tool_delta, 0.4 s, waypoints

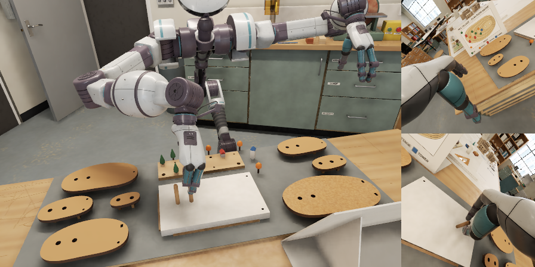R -60 514 587, -18 98 0, 16 2 -99, 8, tips 21 37 153, 24 76 155, 9 55 80. L 543 352 989, 0 100 0, -15 0 99, 119, tips 21 14 152, 30 -130 154, 6 -130 154. Base. Camera 1393, -3 51 86, 100 6 0

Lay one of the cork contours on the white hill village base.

R496499477500500500501t500500500i500503500m500499509 B500500500
